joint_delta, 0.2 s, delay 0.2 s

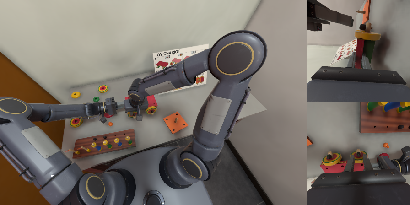R joints -22 27 13 118 -31 38 58, 376 -12 110, 15 17 -97, 0 98 17, 26. L joints 20 56 14 100 59 60 -58, 467 17 76, 0 -99 -16, -1 16 -99, 17. Torso joints 487. Base. Camera 42 -20 670, 54 -17 -82, -29 -96 0

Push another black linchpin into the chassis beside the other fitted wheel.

R788403622476790533113547 L503503501497500504499539 B500500500
